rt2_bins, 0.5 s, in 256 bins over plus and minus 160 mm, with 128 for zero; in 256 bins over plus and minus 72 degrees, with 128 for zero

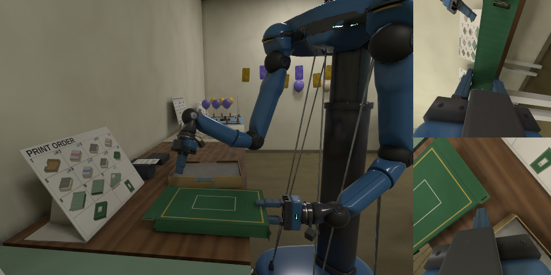R 571 -258 98, 39 21 -90, 39 -92 -5, 0. L 441 48 23, 76 -65 0, 1 0 -100, 43. Base. Camera 916 536 395, -50 -84 -19, -85 52 -4

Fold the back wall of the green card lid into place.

0 197 175 114 138 136 159 255 128 128 124 128 128 128 159 128 128 128
